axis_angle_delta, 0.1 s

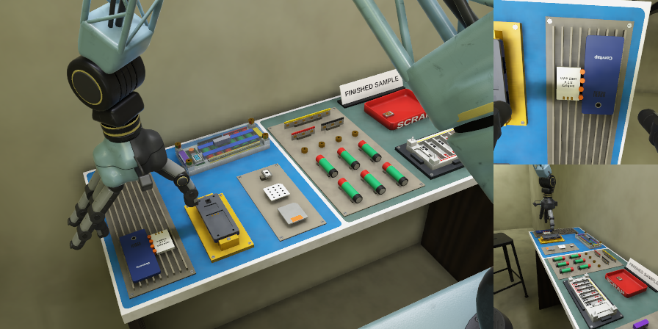R 637 239 78, 1 -1 -100, 0 100 -1, 141, tips 0 -84 176, 30 125 157, 0 81 178, -30 121 160. Base. Camera -24 287 670, 73 -28 -62, -40 -91 -7

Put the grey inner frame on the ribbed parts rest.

position: -0.2 -1.5 0.0; gripper: 12.5; thumb: 0.0 0.8 0.0; index: 0.0 0.0 0.0; middle: 0.0 -1.0 0.0; ring: 0.0 0.3 -0.3
base: 0.0 0.0 0.0
